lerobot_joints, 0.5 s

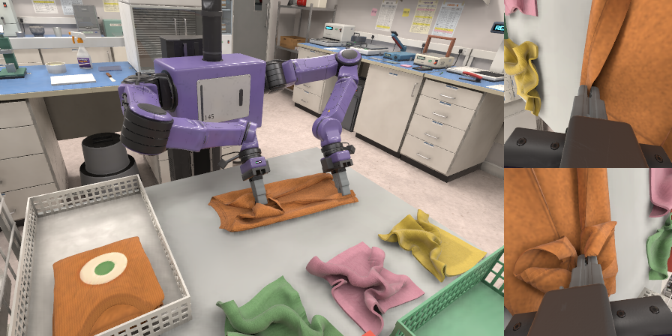R joints 95 21 68 130 -94 -118 75, 406 -46 810, 65 -14 -75, 73 -15 66, 2. L joints 121 61 38 131 -128 -52 6, 505 211 806, 65 -14 -75, -74 15 -66, 4. Torso joints 645. Base. Camera 918 -486 1319, -68 53 -51, 59 81 5
{"right_j1.pos": 94.9, "right_j2.pos": 21.1, "right_j3.pos": 68.4, "right_j4.pos": 130.2, "right_j5.pos": -94.4, "right_j6.pos": -117.8, "right_j7.pos": 75.1, "right_grip.pos": 2, "left_j1.pos": 121.1, "left_j2.pos": 61.4, "left_j3.pos": 37.8, "left_j4.pos": 130.9, "left_j5.pos": -128.5, "left_j6.pos": -52.3, "left_j7.pos": 5.5, "left_grip.pos": 5, "t1.pos": 645.4, "forward.pos": 0.0, "left.pos": 0.0, "turn_left.pos": 0.0}

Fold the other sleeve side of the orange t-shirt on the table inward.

{"right_j1.pos": 95.1, "right_j2.pos": 21.5, "right_j3.pos": 68.6, "right_j4.pos": 130.5, "right_j5.pos": -94.5, "right_j6.pos": -117.7, "right_j7.pos": 75.1, "right_grip.pos": 17, "left_j1.pos": 121.6, "left_j2.pos": 61.5, "left_j3.pos": 37.7, "left_j4.pos": 131.0, "left_j5.pos": -127.8, "left_j6.pos": -52.3, "left_j7.pos": 5.0, "left_grip.pos": 17, "t1.pos": 645.4, "forward.pos": 0.0, "left.pos": 0.0, "turn_left.pos": 0.0}
